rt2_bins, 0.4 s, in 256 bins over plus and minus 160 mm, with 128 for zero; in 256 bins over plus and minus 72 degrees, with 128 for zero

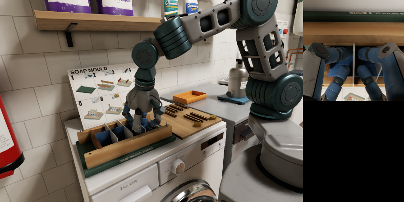R 447 195 74, 32 -3 -95, 74 63 23, 28, tips 0 -23 157, 23 0 157, 0 23 158, -23 0 158. Base. Camera 7 466 327, 76 -57 -30, -61 -79 -7

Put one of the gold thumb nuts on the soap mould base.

0 126 121 154 130 128 131 213 128 128 128 128 128 128 128 128 128 128 128 128 128 128 128
